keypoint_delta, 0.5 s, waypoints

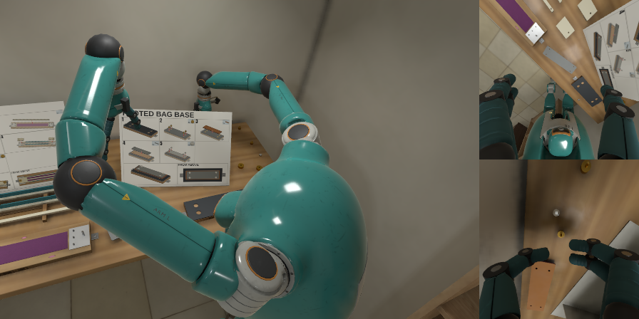R -63 822 1138, 0 100 0, 62 0 -79, 27, tips 0 -22 130, 12 21 130, -12 21 130. L -248 519 616, 0 100 0, 38 0 93, 126, tips 0 75 145, 12 -74 147, -12 -74 147. Base. Camera 1700, 9 66 74, 99 -14 0

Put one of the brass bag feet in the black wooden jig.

R500583499496499504502499497t500501499i500500500m500500500 L500500500 B500500500
